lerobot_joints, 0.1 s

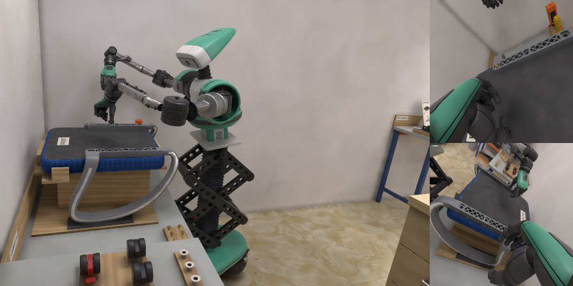R joints 90 73 -56 85 120 -99 -60, 470 -369 419, -1 0 -100, 16 99 0, 56, tips 15 12 124, 21 82 125, 4 82 125, -13 83 121, -28 84 110. L joints 98 39 -81 101 93 -61 -7, 516 10 331, 3 0 -100, -38 93 -1, 13, tips 18 -27 107, 17 -67 108, 6 -43 74, -10 -40 66, -21 -39 60. Torso joints 203. Base. Camera 612 1533 739, -37 -88 -30, -93 35 10
{"right_j1.pos": 90.0, "right_j2.pos": 73.3, "right_j3.pos": -55.6, "right_j4.pos": 84.7, "right_j5.pos": 119.8, "right_j6.pos": -99.3, "right_j7.pos": -60.5, "right_grip.pos": 58, "right_thumb_x.pos": 14.7, "right_thumb_y.pos": 11.5, "right_thumb_z.pos": 124.2, "right_index_x.pos": 21.2, "right_index_y.pos": 82.3, "right_index_z.pos": 125.4, "right_middle_x.pos": 4.0, "right_middle_y.pos": 82.4, "right_middle_z.pos": 124.9, "right_ring_x.pos": -12.9, "right_ring_y.pos": 82.8, "right_ring_z.pos": 121.4, "right_little_x.pos": -27.8, "right_little_y.pos": 84.5, "right_little_z.pos": 109.6, "left_j1.pos": 98.0, "left_j2.pos": 39.3, "left_j3.pos": -80.9, "left_j4.pos": 101.0, "left_j5.pos": 93.2, "left_j6.pos": -60.5, "left_j7.pos": -7.5, "left_grip.pos": 14, "left_thumb_x.pos": 17.5, "left_thumb_y.pos": -27.0, "left_thumb_z.pos": 106.7, "left_index_x.pos": 17.4, "left_index_y.pos": -66.7, "left_index_z.pos": 108.0, "left_middle_x.pos": 6.2, "left_middle_y.pos": -43.2, "left_middle_z.pos": 74.0, "left_ring_x.pos": -9.9, "left_ring_y.pos": -39.9, "left_ring_z.pos": 66.0, "left_little_x.pos": -21.4, "left_little_y.pos": -39.1, "left_little_z.pos": 59.5, "t1.pos": 203.0, "forward.pos": 0.0, "left.pos": 0.0, "turn_left.pos": 0.0}

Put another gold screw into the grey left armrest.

{"right_j1.pos": 90.1, "right_j2.pos": 73.3, "right_j3.pos": -55.6, "right_j4.pos": 84.7, "right_j5.pos": 119.8, "right_j6.pos": -99.4, "right_j7.pos": -60.4, "right_grip.pos": 58, "right_thumb_x.pos": 14.7, "right_thumb_y.pos": 11.6, "right_thumb_z.pos": 124.2, "right_index_x.pos": 21.2, "right_index_y.pos": 82.3, "right_index_z.pos": 125.3, "right_middle_x.pos": 4.0, "right_middle_y.pos": 82.5, "right_middle_z.pos": 124.9, "right_ring_x.pos": -12.8, "right_ring_y.pos": 83.0, "right_ring_z.pos": 121.4, "right_little_x.pos": -27.9, "right_little_y.pos": 84.4, "right_little_z.pos": 109.7, "left_j1.pos": 96.9, "left_j2.pos": 49.5, "left_j3.pos": -79.0, "left_j4.pos": 107.3, "left_j5.pos": 98.1, "left_j6.pos": -62.7, "left_j7.pos": -13.2, "left_grip.pos": 13, "left_thumb_x.pos": 17.5, "left_thumb_y.pos": -26.9, "left_thumb_z.pos": 107.0, "left_index_x.pos": 17.4, "left_index_y.pos": -66.6, "left_index_z.pos": 108.0, "left_middle_x.pos": 6.2, "left_middle_y.pos": -43.3, "left_middle_z.pos": 73.4, "left_ring_x.pos": -9.9, "left_ring_y.pos": -39.8, "left_ring_z.pos": 66.0, "left_little_x.pos": -21.2, "left_little_y.pos": -39.1, "left_little_z.pos": 59.6, "t1.pos": 202.9, "forward.pos": -0.1, "left.pos": 0.0, "turn_left.pos": 0.0}
